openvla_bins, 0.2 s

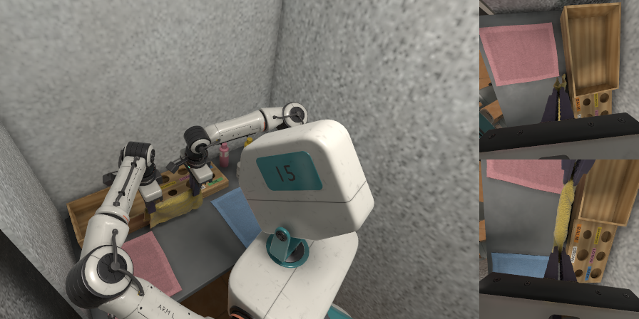R -156 110 960, -15 64 76, -55 -69 47, 5. L -283 154 876, -13 64 75, -56 -68 48, 5. Base. Camera 1666, 4 -75 -66

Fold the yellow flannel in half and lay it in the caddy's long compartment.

128 128 128 128 128 128 0 128 128 128 128 128 128 0 128 128 128
